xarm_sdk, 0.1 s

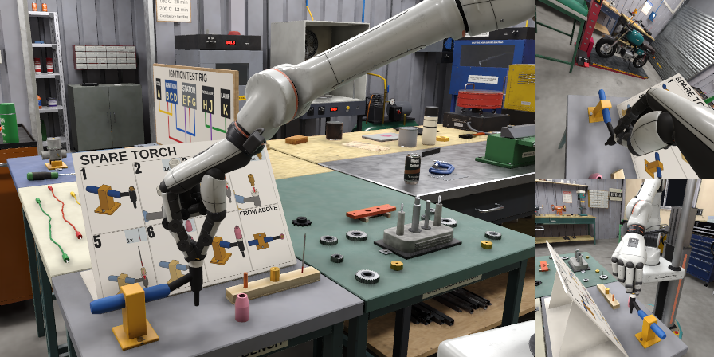R 401 516 134, 0 0 -100, 51 86 0, 0, tips 21 59 176, 34 72 178, 8 71 176, -14 59 85, -31 57 77. Base. Camera -367 675 459, 91 -34 -25, -35 -94 1
arm.set_servo_cartesian([401.4, 516.3, 133.7, 179.7, 0.0, 149.3])
arm.set_gripper_position(0)
arm.move_thumb(21.0, 59.4, 175.8)
arm.move_index(33.9, 72.0, 178.0)
arm.move_middle(8.1, 70.8, 175.9)
arm.move_ring(-14.0, 59.0, 84.7)
arm.move_little(-30.6, 57.4, 76.6)
base.move(0.0, 0.0, 0.0)

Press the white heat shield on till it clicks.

arm.set_servo_cartesian([401.8, 515.3, 129.8, 179.6, 0.0, 149.3])
arm.set_gripper_position(99)
arm.move_thumb(21.0, 44.4, 176.8)
arm.move_index(35.9, 88.0, 179.0)
arm.move_middle(9.1, 88.7, 177.9)
arm.move_ring(-14.1, 58.3, 87.5)
arm.move_little(-29.8, 55.6, 81.4)
base.move(0.1, 0.0, 0.0)
